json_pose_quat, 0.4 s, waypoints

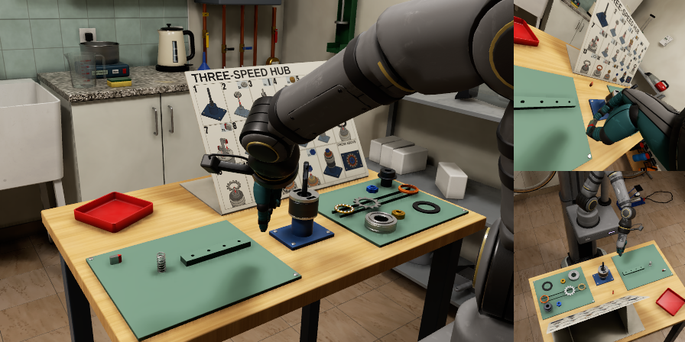R 426 68 85, 10 1 -100, 66 -75 5, 6, tips 13 26 104, 13 53 105, 5 37 54. Base. Camera -116 465 422, 77 -54 -36, -56 -83 3
{"arm": {"position": [0.426, 0.068, 0.085], "rotation": [0.011, 0.933, 0.356, 0.047], "gripper": 0.006, "thumb": [0.013, 0.026, 0.104], "index": [0.013, 0.053, 0.105], "middle": [0.005, 0.037, 0.054]}, "base": [0.000, 0.000, 0.000]}

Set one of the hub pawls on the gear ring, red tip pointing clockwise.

{"arm": {"position": [0.443, -0.011, 0.127], "rotation": [0.047, 0.986, 0.130, 0.092], "gripper": 0.000, "thumb": [0.013, 0.032, 0.102], "index": [0.013, 0.047, 0.104]}}
